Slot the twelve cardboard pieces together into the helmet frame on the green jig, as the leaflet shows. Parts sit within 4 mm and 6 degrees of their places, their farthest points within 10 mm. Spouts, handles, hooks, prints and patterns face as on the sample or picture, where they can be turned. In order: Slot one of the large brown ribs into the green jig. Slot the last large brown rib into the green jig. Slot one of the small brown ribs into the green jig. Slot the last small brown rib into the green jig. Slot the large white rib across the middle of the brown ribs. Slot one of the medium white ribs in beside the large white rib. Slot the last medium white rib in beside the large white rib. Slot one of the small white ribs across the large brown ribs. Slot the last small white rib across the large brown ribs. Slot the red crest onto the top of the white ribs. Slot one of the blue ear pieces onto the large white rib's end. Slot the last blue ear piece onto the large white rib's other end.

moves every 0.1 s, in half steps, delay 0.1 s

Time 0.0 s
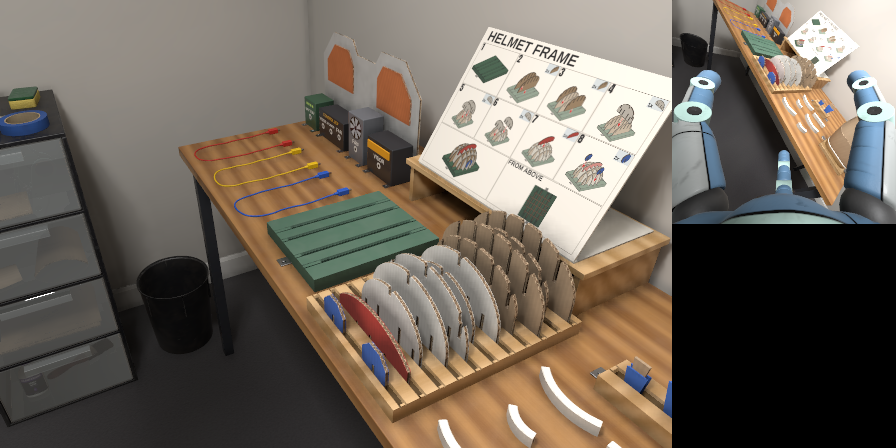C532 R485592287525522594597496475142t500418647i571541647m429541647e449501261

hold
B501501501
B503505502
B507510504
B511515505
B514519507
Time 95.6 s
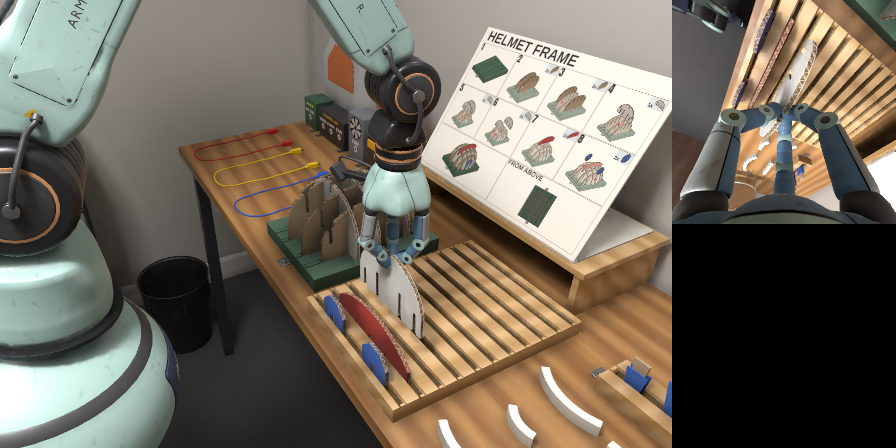C532 R517616415500600501588499547000t500488646i505504646m495504645e465489396

R462436573
R458448580
R457458584
R456466588501500502500
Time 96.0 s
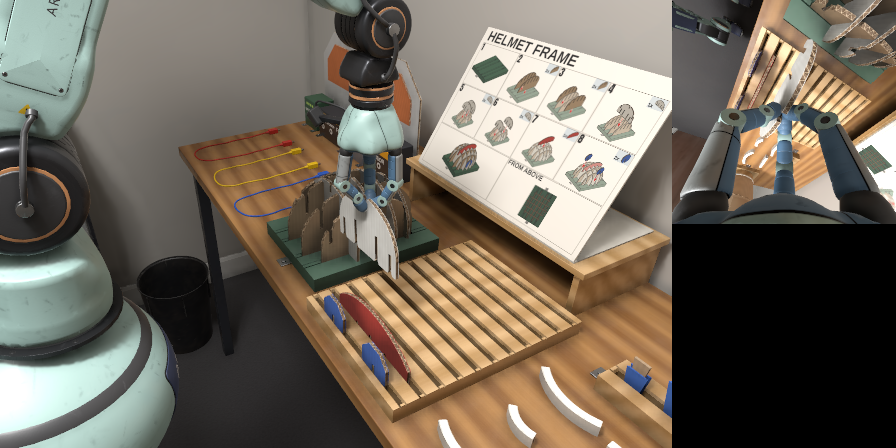C532 R508603431500600500588500547000t500489646i505504646m495504645e453483397

R454472589
R454478589
R453484591504500501500
R455492592
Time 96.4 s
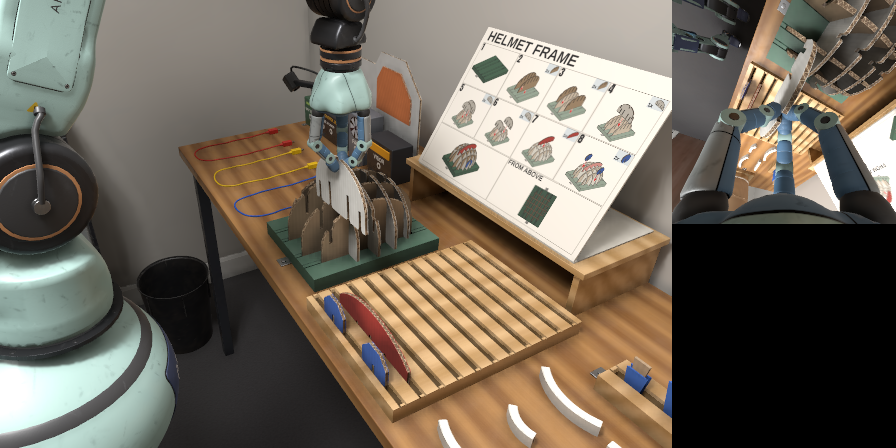C532 R498597451499600501588500547000t500489646i505504646m495504645e449482401

R456498588
R465506571
R474512553
R483518535
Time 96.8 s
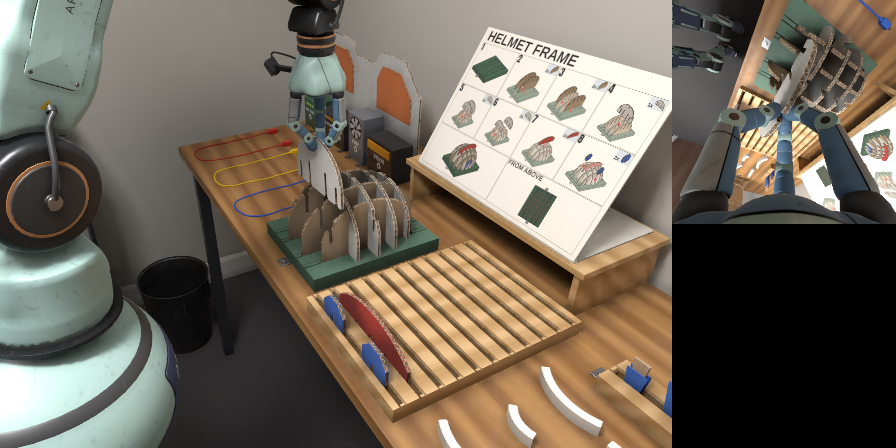C532 R489597468499600501588500547000t500489646i505504646m495504645e448484409

R491518518
R496512507
hold
R500500500
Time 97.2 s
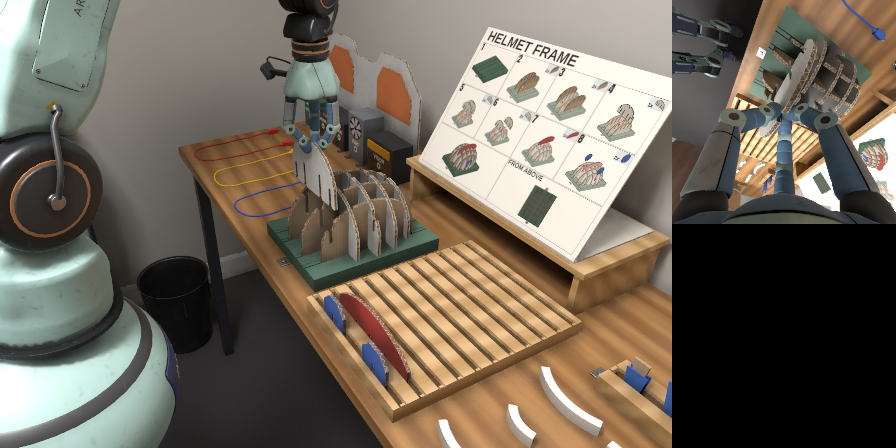C532 R487600472499600502588500547000t500489646i505504646m495504645e449486413

hold
hold
R502504499501502504500
R503508497502502507500
R502512499
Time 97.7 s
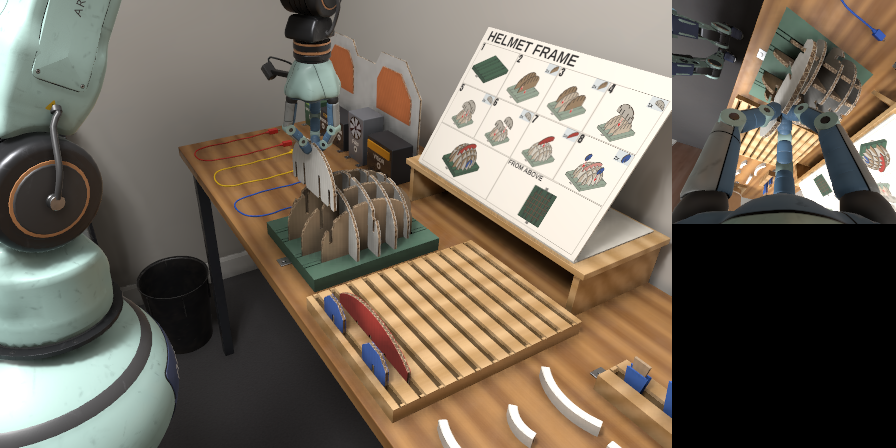C532 R488600472497600502589502546000t500489646i505504646m495504645e449487413

R500514500
R500516500
R500518500
R500522500
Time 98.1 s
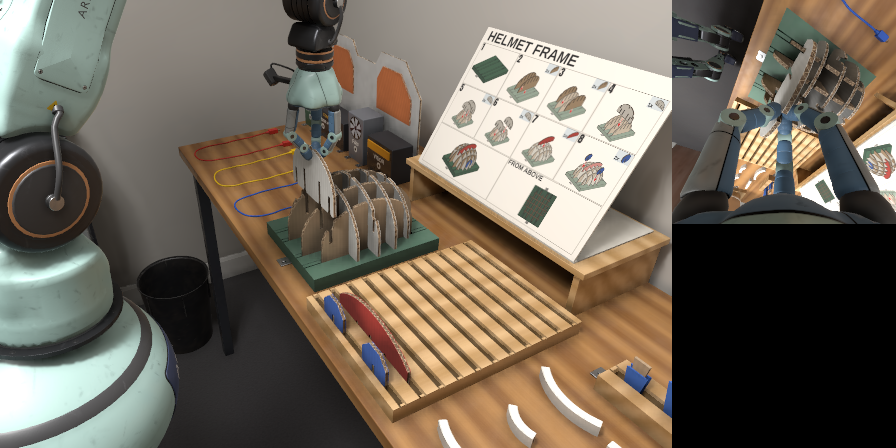C532 R488604472496600503589502546000t500489646i505504646m495504645e451488414

R500526500
R500526500
R500530500
R500532500
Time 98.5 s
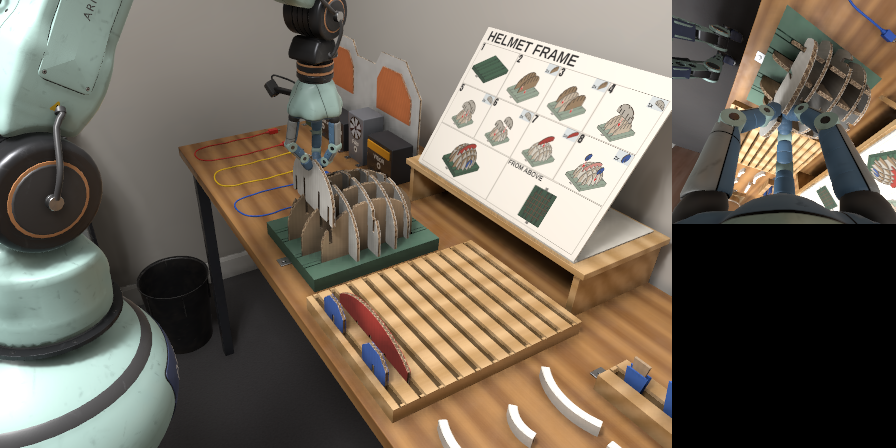C532 R488609472496600503589502546000t500489646i505504646m495504645e453490417

R500532500
R500530500
R500530500
R500530500
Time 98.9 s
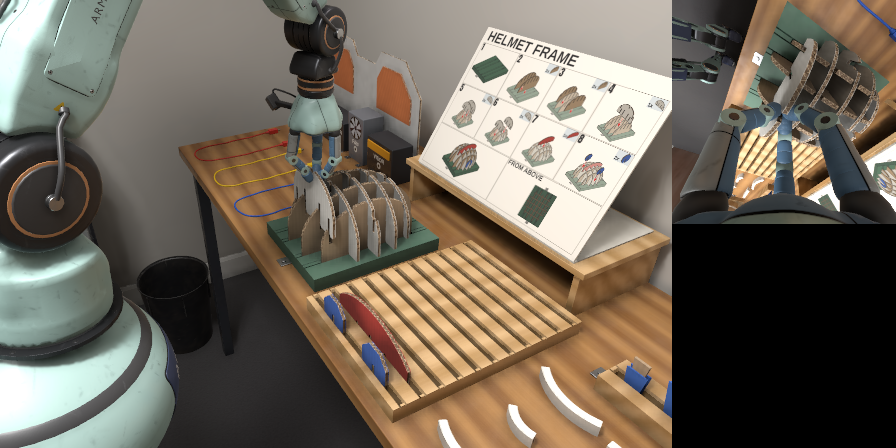C532 R488615472496600503589502546000t500489646i505504646m495504645e455492419

R500530500
R501524498
R501518498
R500510500
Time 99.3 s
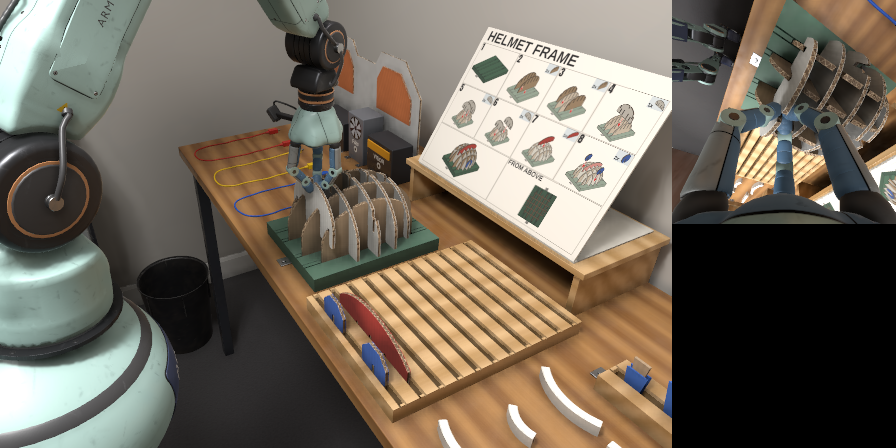C532 R488620472496600503589502546000t500488646i505504646m495504645e457494421

R500506500
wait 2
Rt500514493i484490488m516490489
Rt500499500i499500500m501500500
Rt500498500i502501500m498501500
Rt500496500i503502500m497502500
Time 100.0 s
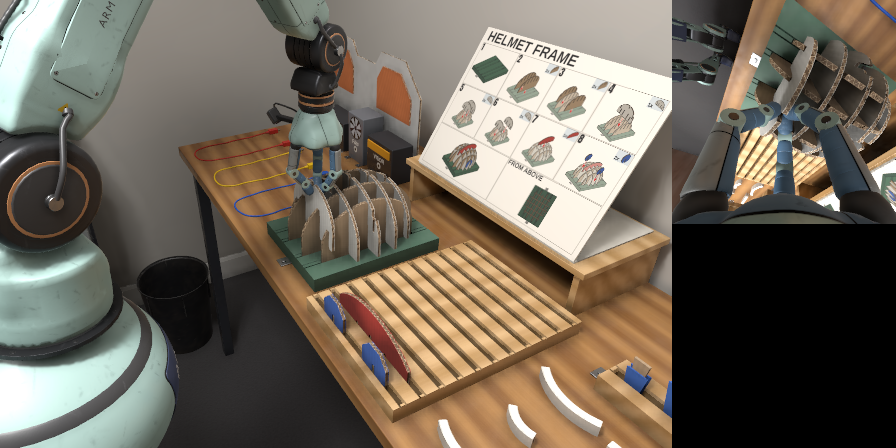C532 R488620472496600503589502546003t500487646i506505646m494505646e457494421

Rt500494500i508504500m493503500
Rt500493500i508503500m492503500
Rt500497500i508503500
Rm495502501
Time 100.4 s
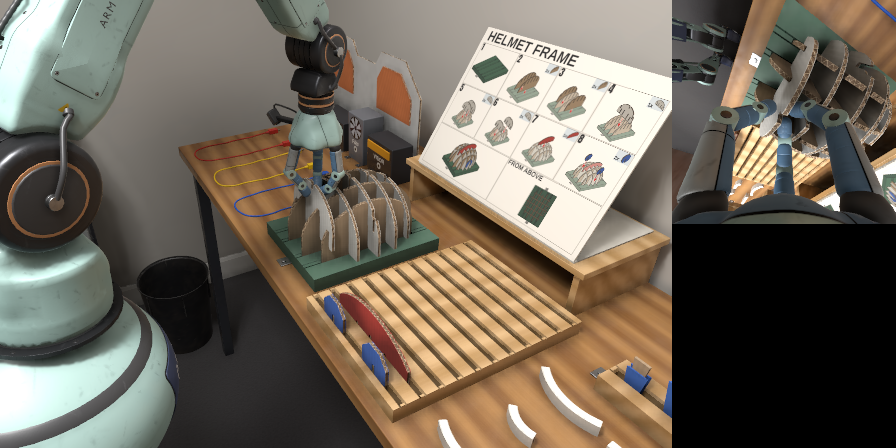C532 R488621472496600503589502546017t500480646i513508646m487508646e457494421

R502496501
R502490501i501500501
R502482501
R502474501
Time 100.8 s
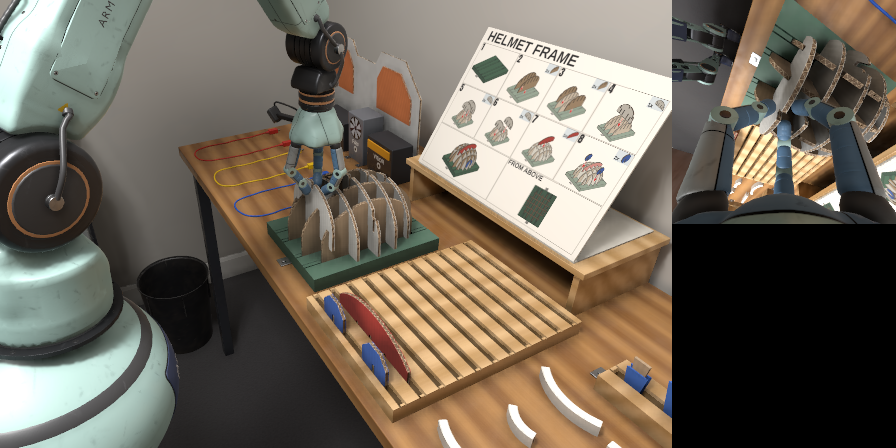C532 R488619472496600503589502546022t500481646i516510646m484509646e457494421

R496472499
R488480497501500498500
R483490494499500496500
R483496494500498494500
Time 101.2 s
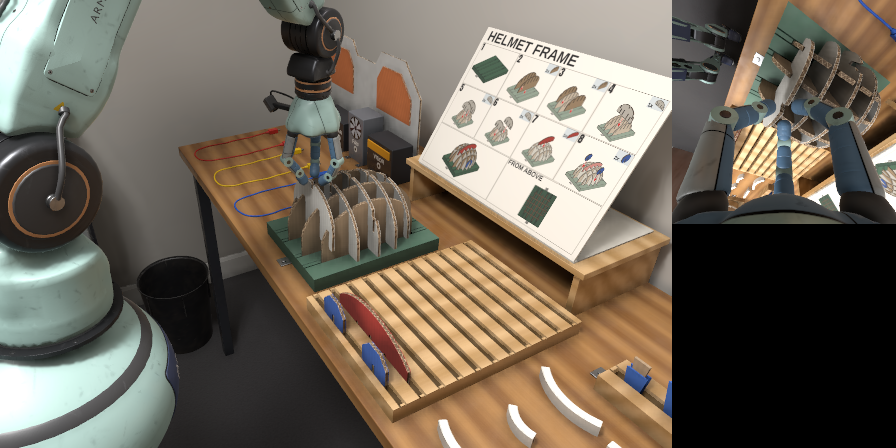C532 R486614471497600503589501546021t500481646i516509647m484510647e454491418

R486504496
R494514498
R498522499
R500526500
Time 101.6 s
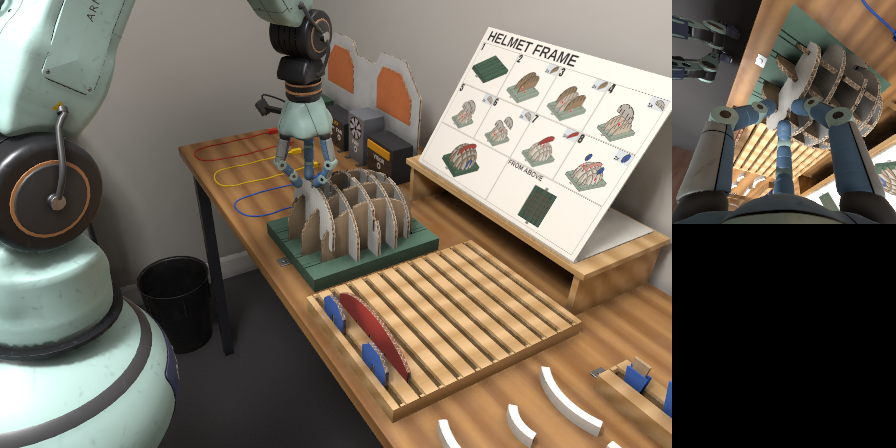C532 R484616471499600503588499547021t500481646i516509647m484509646e453491418

R501528498
R501530498
R500526500
R500522500i500501500
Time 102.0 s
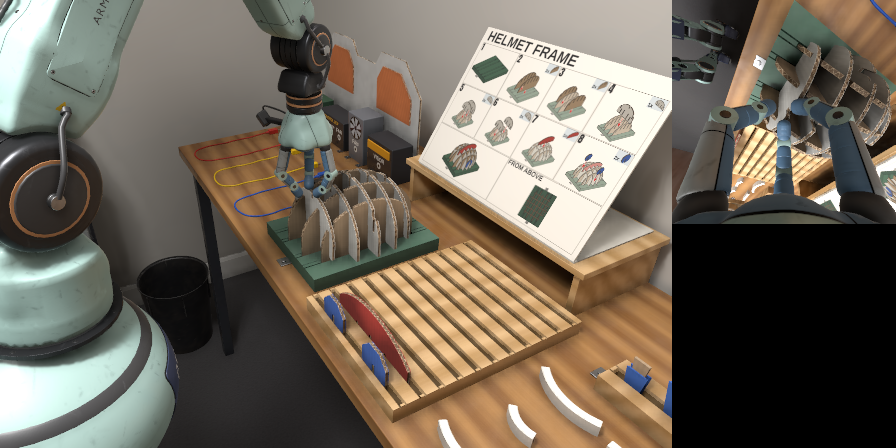C532 R484621471499600503588499547021t500481646i516509646m484509646e454492420

hold
R501510498
R501508498
Ri498502500
Rm498500502
R501500498t500492501i506507501m489505502
R501486498i507508501m487506502
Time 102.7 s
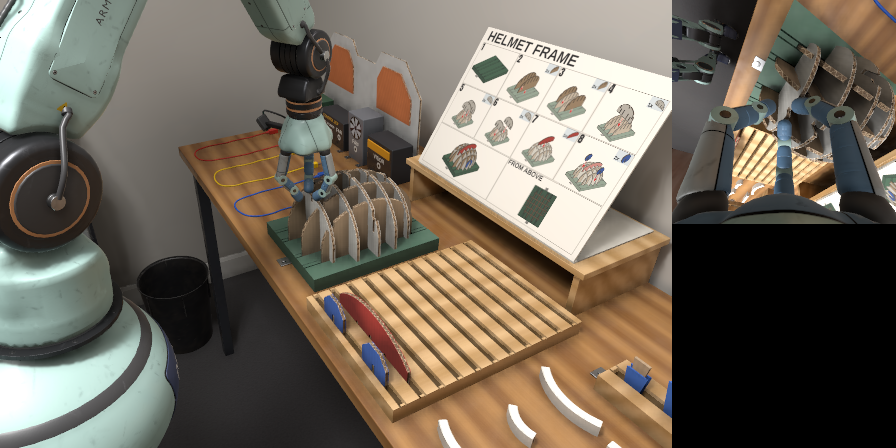C532 R484622471500600503588499547021t500481646i517509646m485509646e455493421

R503474497498500499500t500493500i507505500m486507501
R504470491i503501500m496502500
R510478476495500497500i501498499m502500499
R520488454489500495500i500498500m504498499
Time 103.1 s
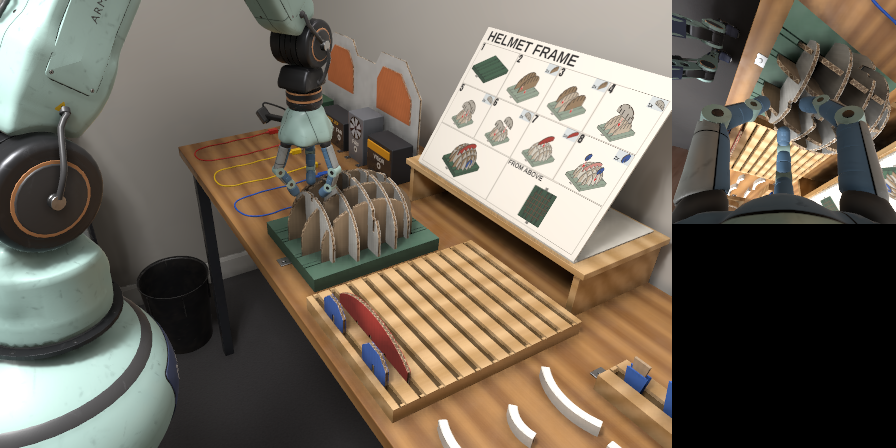C532 R485618470500600503588499547041t500473647i523515647m473515647e453491419

R528500433484500492500
R533508420480500491500
R537512415480500489500
R539516413478500488500
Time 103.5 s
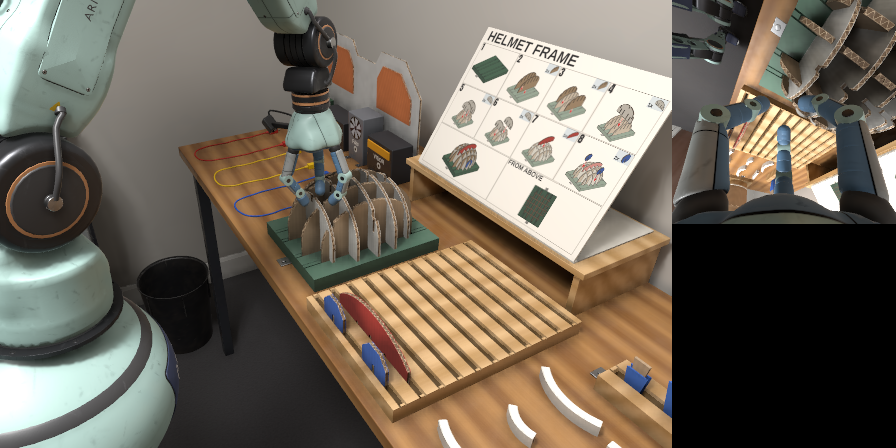C532 R491617456505600492588499547038t500473646i524513647m476514647e454489415

R539518415478500488500
R536522416478500488500
R536524416478500488500
R537528415478500488500
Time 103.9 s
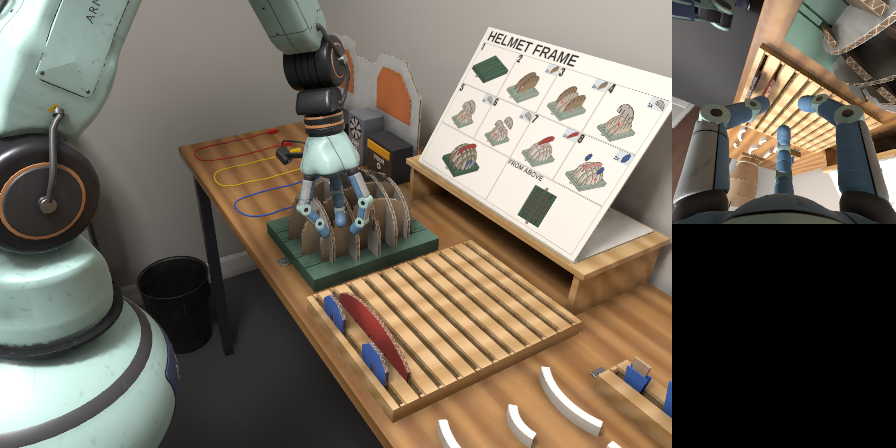C532 R499621436513596477588499547038t500473646i523513647m476514647e457490413

R536530418478500488500
R535532422480500489500
R528532433484500492500
R520530447487500493500
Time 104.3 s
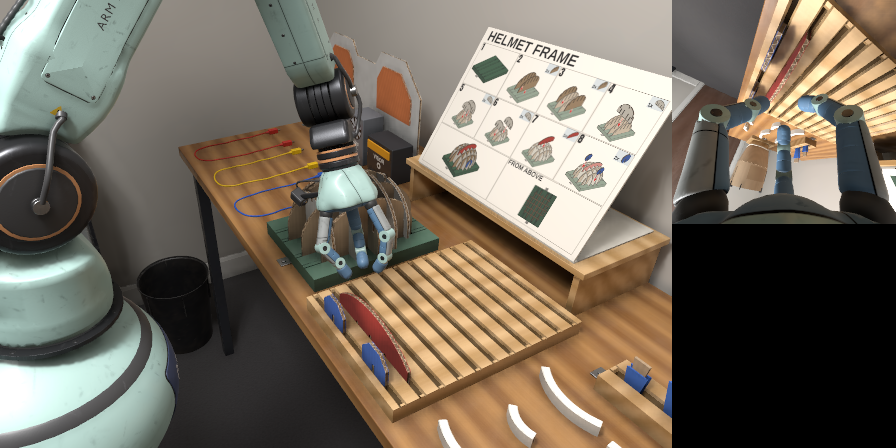C532 R507627418521590462588499547038t500473646i523513647m476514647e464494414

R515526465491500496500
R510524478495500497500
R505518489497500497500
hold
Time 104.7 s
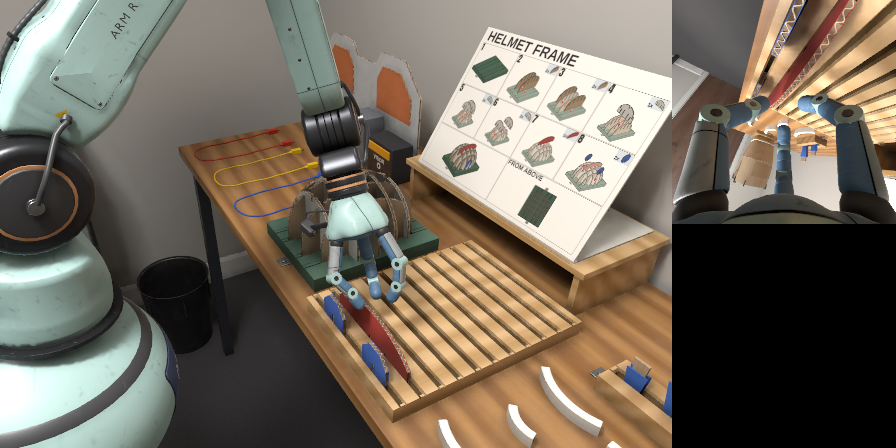C532 R511634409524587456588500547038t500473646i523513647m476514647e471500415

hold
hold
R497512497t500504500i495497500m504498500
R495524497499500502500
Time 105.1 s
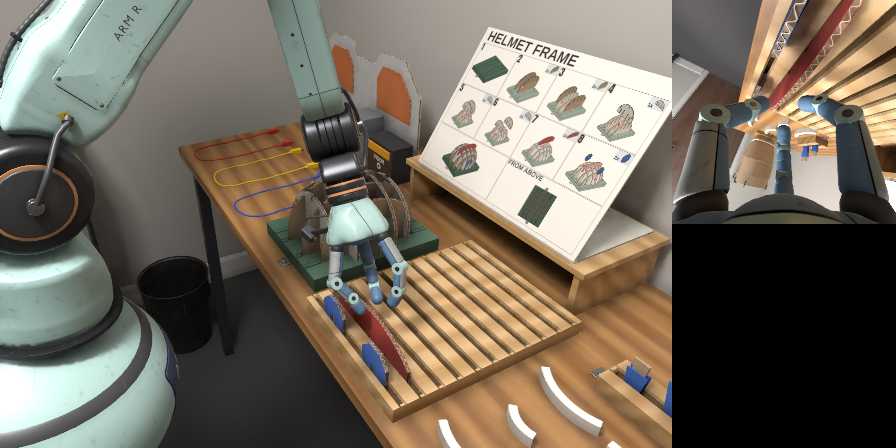C532 R511634409524586456588500547038t500473646i523513647m476514647e471500415

R497528497t500504500m504498500
R500524500t500504500i495497500m504497500
R500518500t500504500i495497500m504497500
R500510500t500504500i495497500m504497500
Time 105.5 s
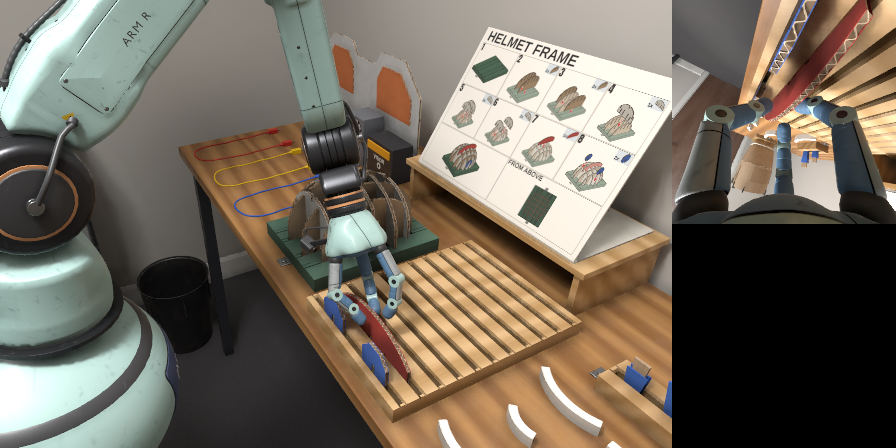C532 R510639408523586455588501547028t500477646i518510647m481511647e474504417

Rt500504500i495497500m505498500
R500502500t500504500i495497500m505498500
Rt500504500i495497500m505498500
Rt500504501i495497500m505497500
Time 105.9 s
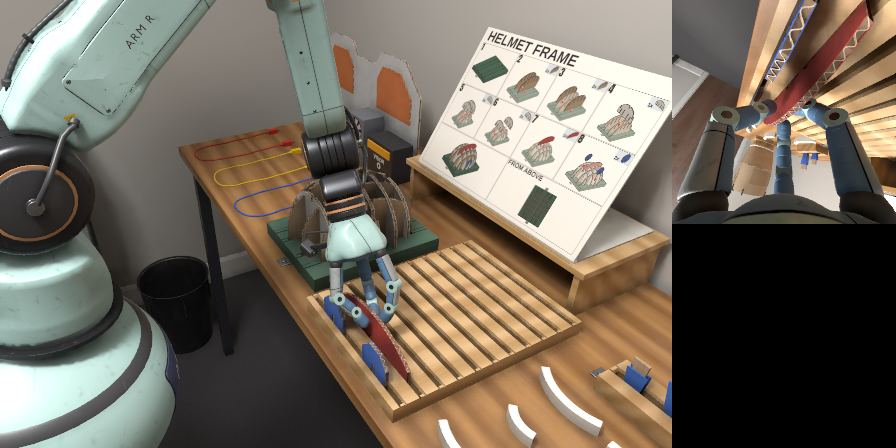C532 R510641408523586455588500547016t500482646i513507647m486508647e474505418

Rt500504501i495497500m505497500
R500496500t500505500i494497499m505497500
R500484500t500500499i494496499m505497500
R500470500t500502499i497497499m501499500
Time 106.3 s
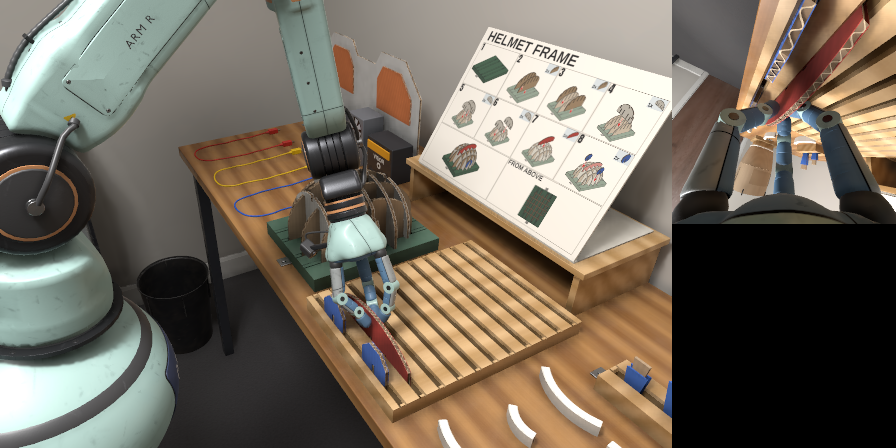C532 R510641408523586455588500547007t500486648i508505648m491506647e474504418

R498454506500496500500t500513494i487491491m513492492
R498444516500490500500t500524487i475485479m524486480
R496438538500478500500t500529481i468481468m531482470
R493438560498464499500i469481470m530482472
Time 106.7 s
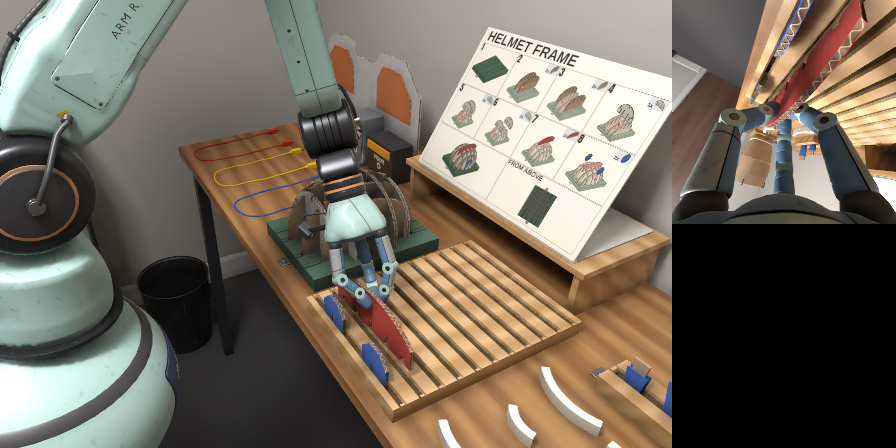C532 R510631410525586457586500550002t500488647i505504647m494504646e468498414

R490442576498454499500
R489448582500450500500i470481471
R489454580500450500500t500527483
R491458580500448500500
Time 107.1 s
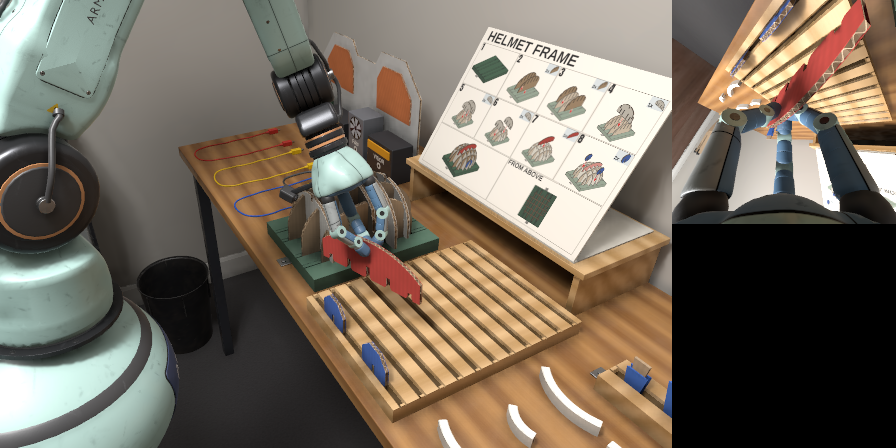C532 R508617428540586468562500578000t500489646i504504646m494504645e454488412

R490460584499446502500
R490464584499448502500
R490466586500446500500
R490470584500446500500
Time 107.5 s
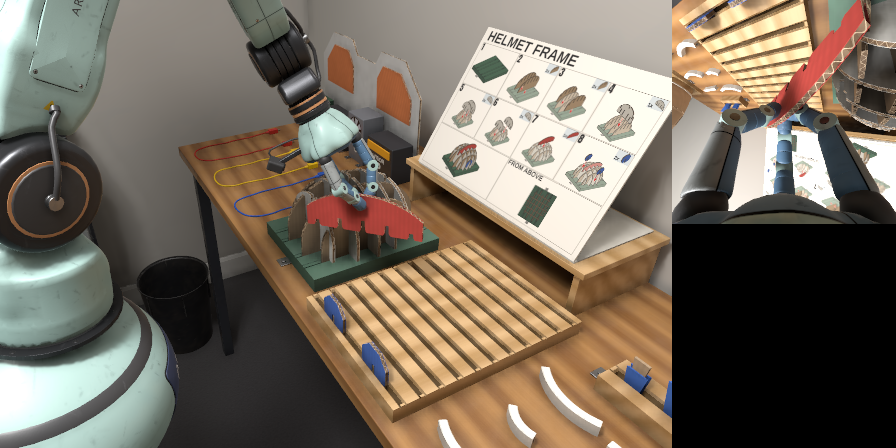C532 R507609444548586484531501595000t500489646i504504646m494504645e449486411

R490470586502446501500
R492474585502446501500
R492480585500446500500
R493484581499448502500
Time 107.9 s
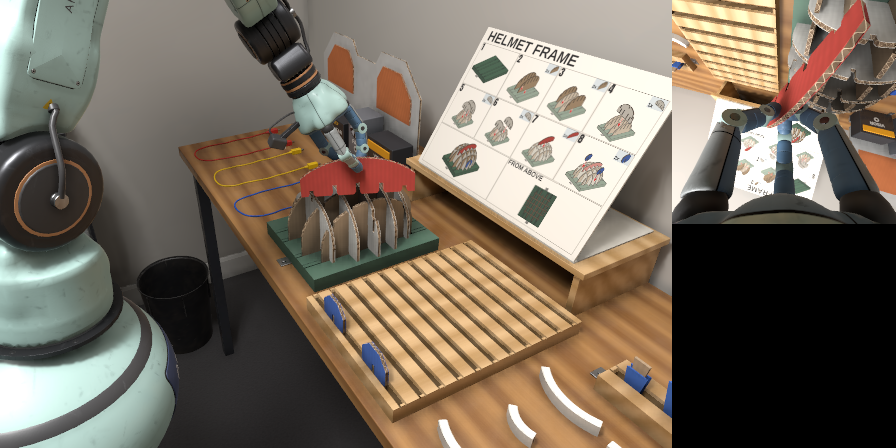C532 R505603464550586505490500600000t500489646i504504646m494504645e445484411

R493492566501456502500
R495498550502466501500
R497508534502478501500
R499514520500486500500
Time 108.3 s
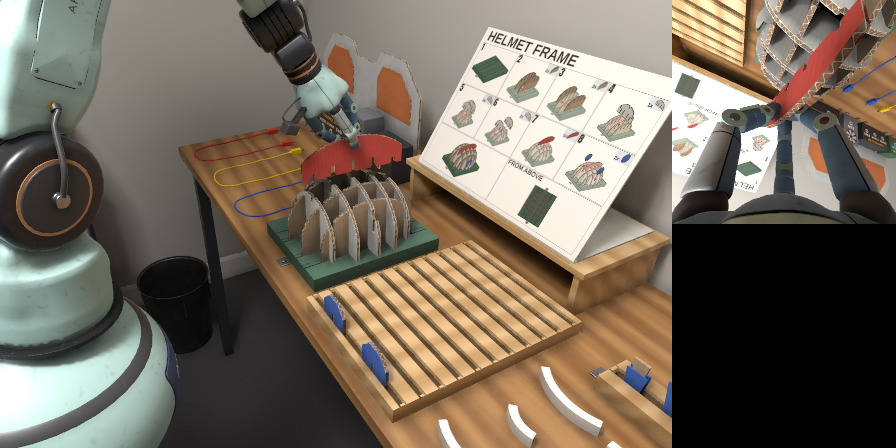C532 R503601479546586521458500591000t500489646i504504646m494504645e445485412

R500510508
hold
R500500500502500501500
R500500500
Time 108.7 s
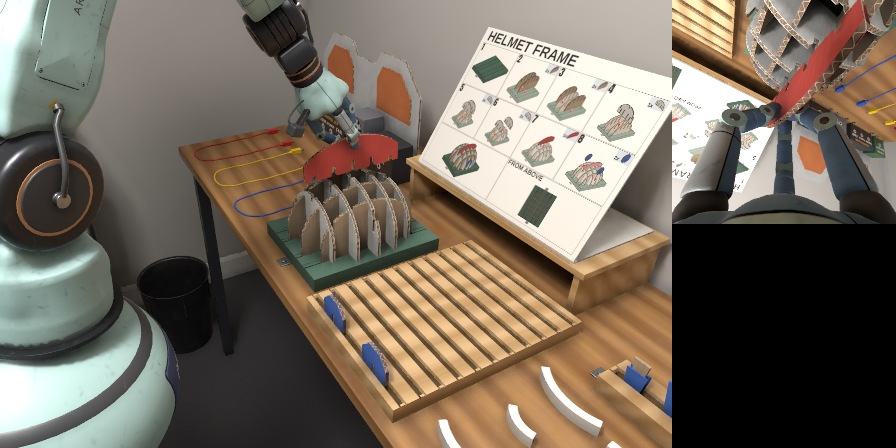C532 R503603482544586524453500588000t500489646i504504646m494504645e447486414

hold
hold
R499504496499498504500
R500506492498496508500
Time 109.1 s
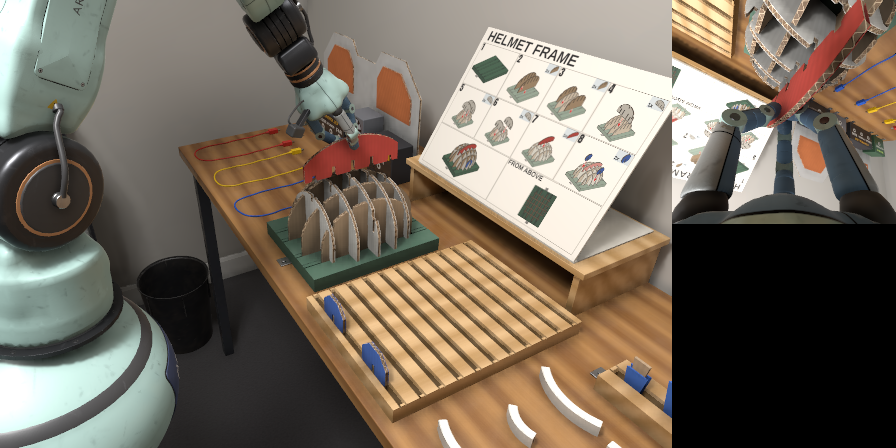C532 R503603482544587524452499588000t500489646i504504646m494504645e447486414

R502506494498498508500
R501508498
R499514502
R499518502
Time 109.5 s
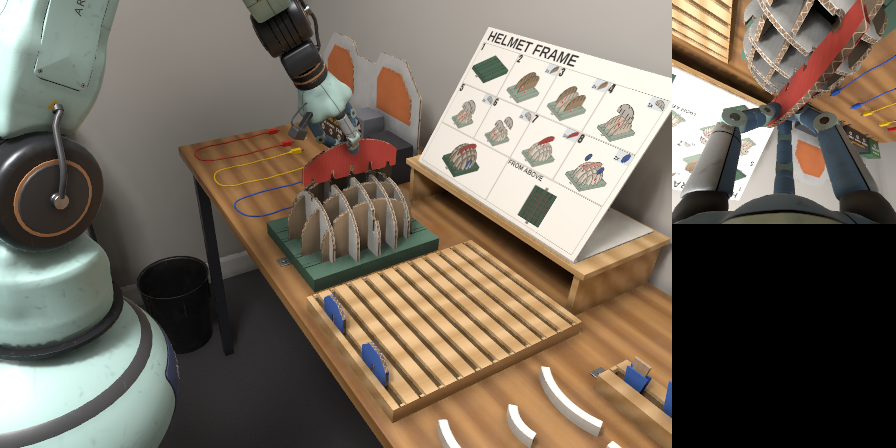C532 R503605481540589524451498587000t500489646i504504646m494504645e448486414

R500522500
R500526500
R500528500
R500530500
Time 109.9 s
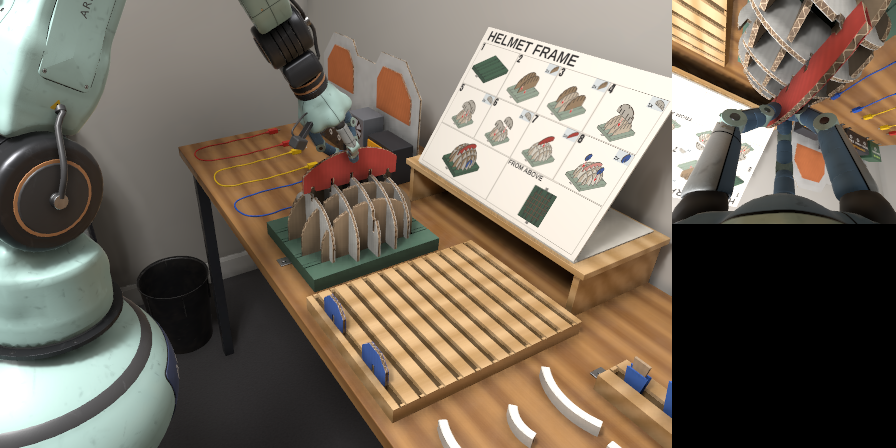C532 R503609481540588524451498587000t500489646i504504646m494504646e449488416

R501532498
R500530500
R501528498498500499500
R501520498
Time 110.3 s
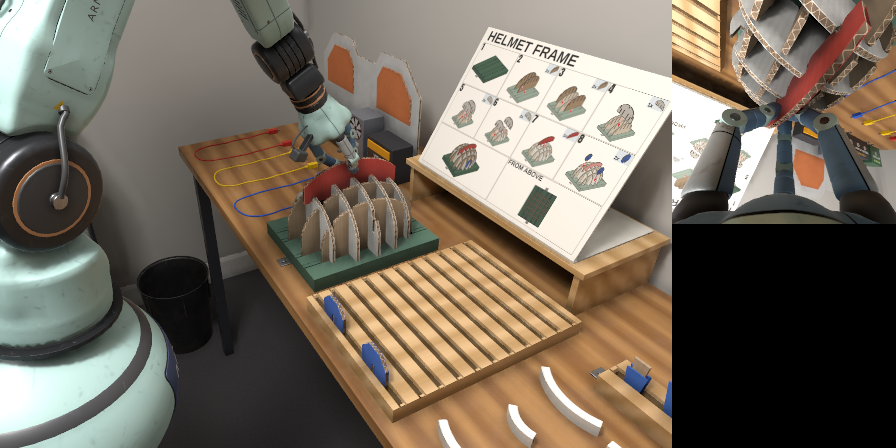C532 R503615481540588524451498587000t500489646i504505646m494504645e451491420

R501512498
hold
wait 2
R500504500t500514493i483489488m516490489
R500502500t500501500i499500500m501500500
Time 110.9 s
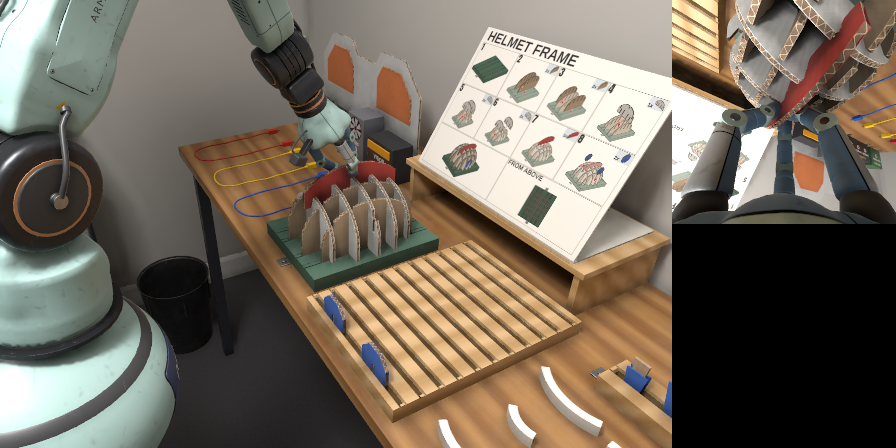C532 R502616481540588524451499587000t500489646i504505646m494504646e452492421

Rt500498500i502501500m498501500
Rt500496500i503502500m497502500
Rt500490499i511505499m491504499
Rt500482499i518508500m486507500
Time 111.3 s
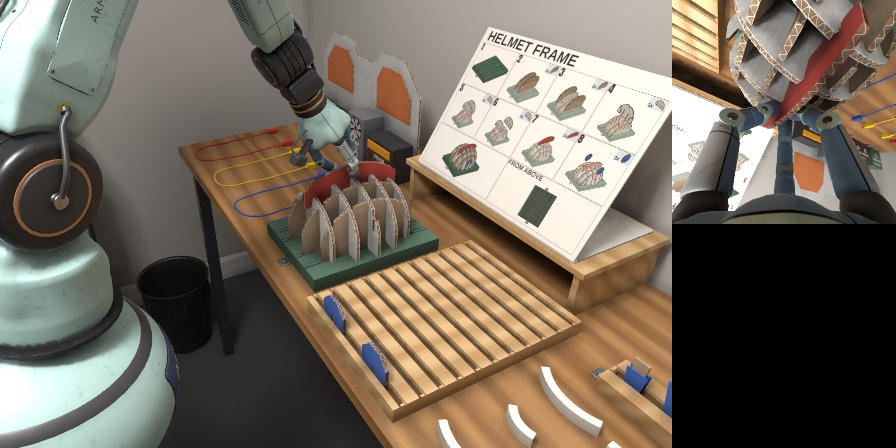C532 R502616481540588524451499587007t500485647i506507646m491507646e452492421

R500500500t500488500i520509500m486507501
R500498500t500495500i512505500
R500494500i504501500
R500488500
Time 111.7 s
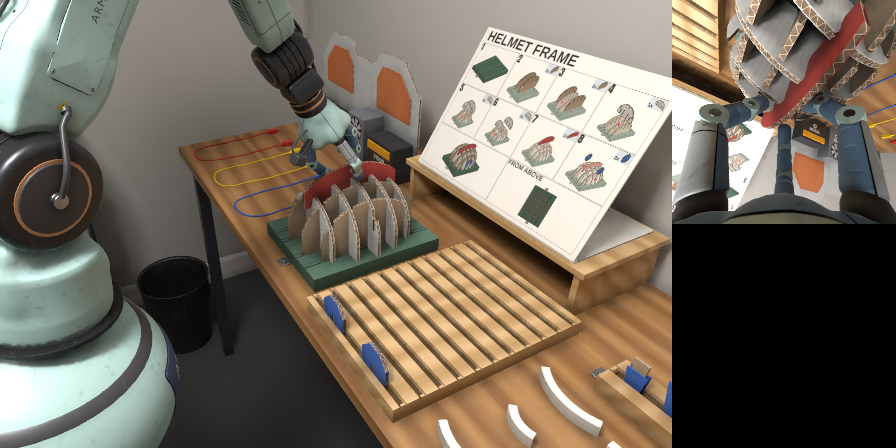C532 R502616481540589524451499587038t500472646i524515646m478513647e452492421

R500478500m499500500
R500468500
R500458494500504500500
R502452484499508502500
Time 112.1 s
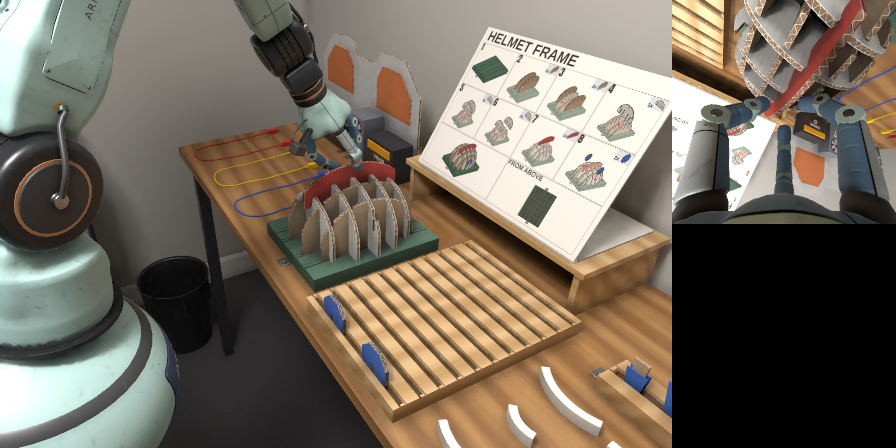C532 R503611481540588523452499588038t500473646i524514646m477514647e450490418

R504456462496520507500
R506462437495532511500
R508480422495540511500
R508498413496544514500
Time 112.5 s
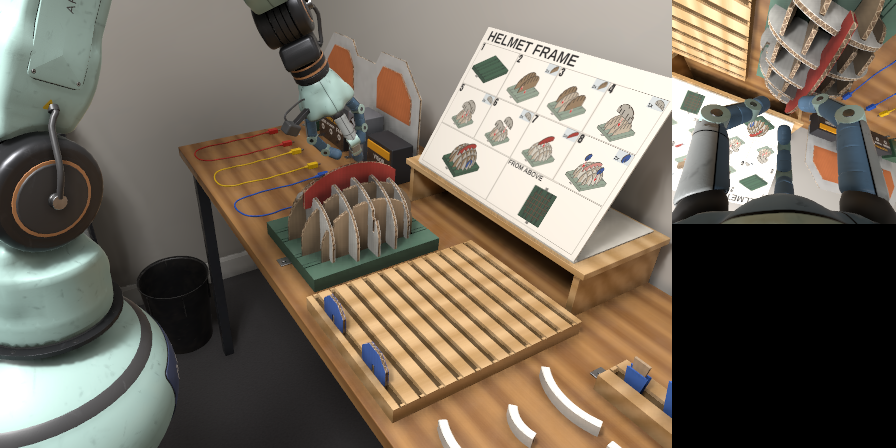C532 R503602471539591515468498595038t500473646i524514646m477514647e446485410

R511510412496546514500
R511516410496546514500
R511522412498546514500
R511524412500544515500
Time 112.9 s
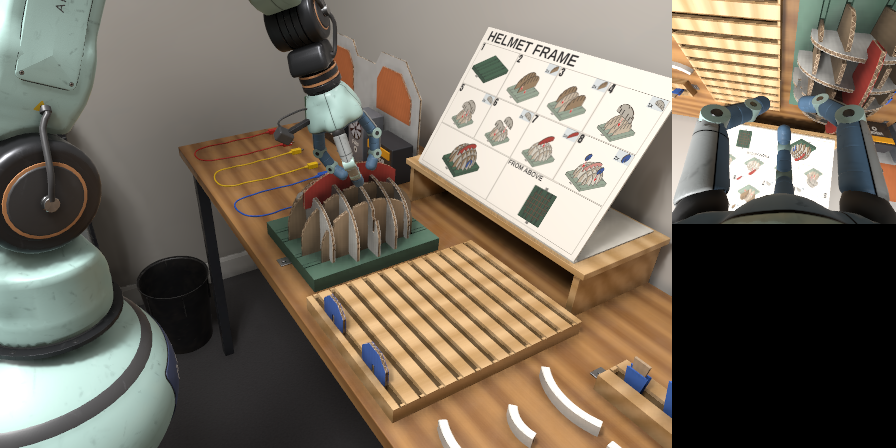C532 R506605448530595499507498600038t500473646i524514646m477514647e447483404

R512526414500544515500
R510530414501544513500
R510534414503544511500
R510536414505544512500
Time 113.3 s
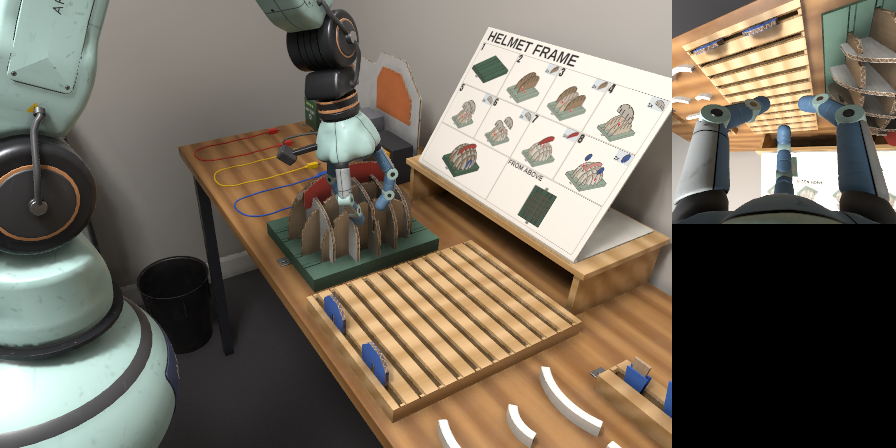C532 R507611432520598494536499593038t500473646i524514646m477514647e451483401

R510538416505542512500
R510538416505542512500
R509540418506542510500
R508544415508542510500
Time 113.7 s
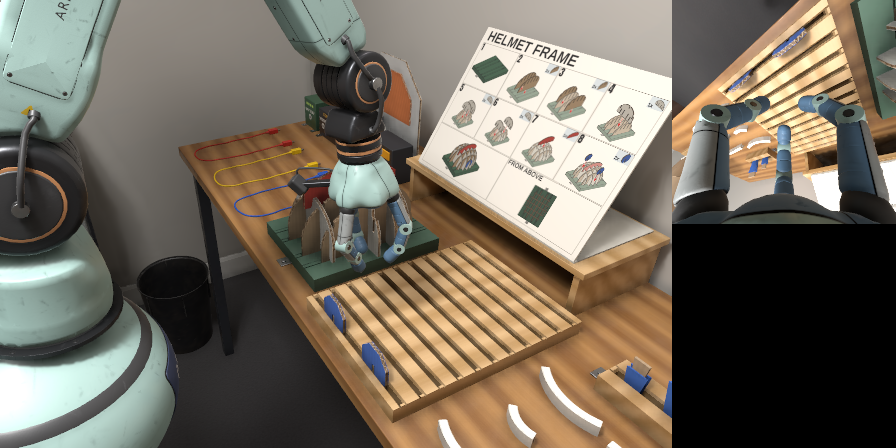C532 R510619413509599494564499577038t500473646i524514646m477514647e458485397

R507544419508538508500
R507542427507534506500
R505540441507530504500
R503534457505522503500
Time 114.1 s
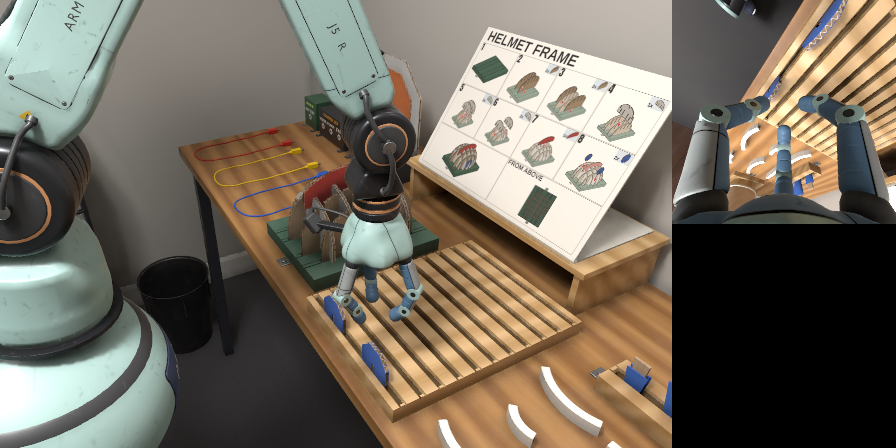C532 R511629396502600498583500556038t500473646i524514646m477514647e468490391

R503528472503514503500
R502522484502508501500
R500512494
hold
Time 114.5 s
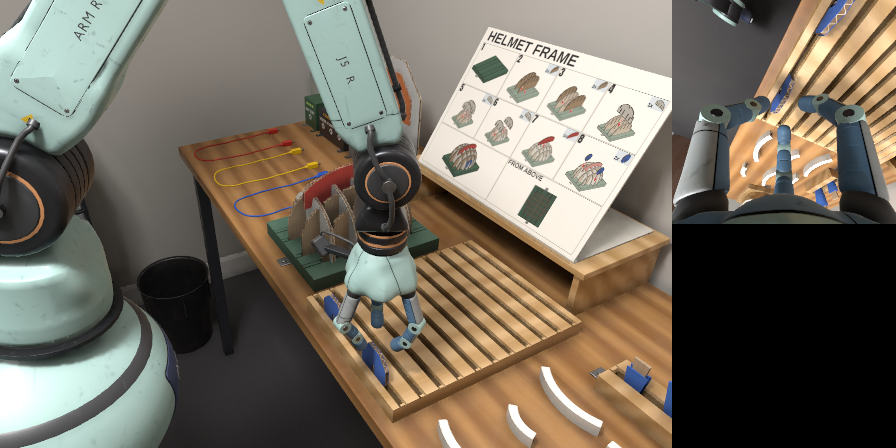C532 R512634391500600501588499547038t500473646i524514646m477514647e474494388

R500500500
hold
R500502500t500504500i496498500m505497500
R500512500
R502522501498502499500t500504500
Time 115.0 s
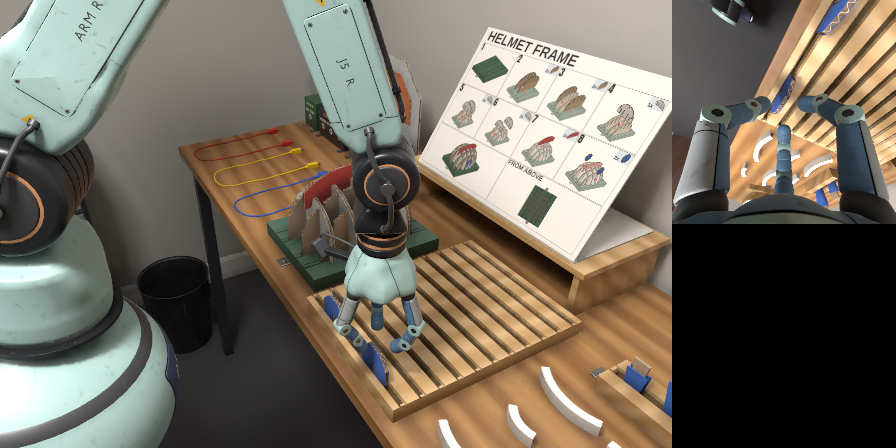C532 R512635391500600501588499547034t500475646i522513646m478513647e474494388

R502526501t500504500i496498500m505497499
R500524500t500504500i496498500m505497499
R500518500t500504500i496498500m505497500
R500510500t500504500i496498500
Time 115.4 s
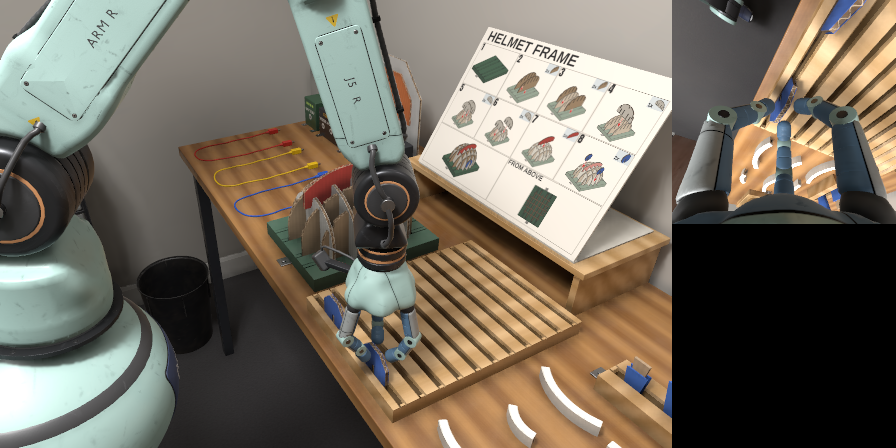C532 R512640391500600500589500546023t500480646i518511646m484509646e478497389

R500506500t500504500i496498500m504498500
Rt500504500i496498500m504497500
Rt500504500i496497500m504497500
Rt500504500i496497500m504497500
